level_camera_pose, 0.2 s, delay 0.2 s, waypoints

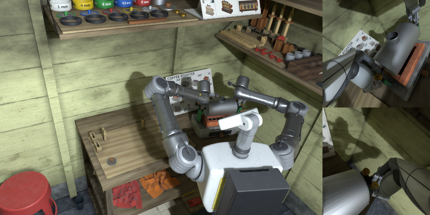R 617 972 1484, 0 100 0, 71 0 71, 19, tips 15 30 135, 26 64 136, 7 66 136, -11 47 60. L 342 971 1416, 0 100 0, -23 0 -97, 20, tips 15 -31 134, 26 -67 135, 7 -68 135, -11 -47 60. Base. Camera 1202, 4 58 82, 100 -7 0
R654743621500600500571500571019t500500500i500500500m500500500r500500500 L586743604500600500477500403020t500500500i500500500m500500500r500500500 B500500500

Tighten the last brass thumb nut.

R654743621500600500514500599023t500497500i500503500m500502500 L586743604500600500541500409024t500503500i500497500m500498500r500501500
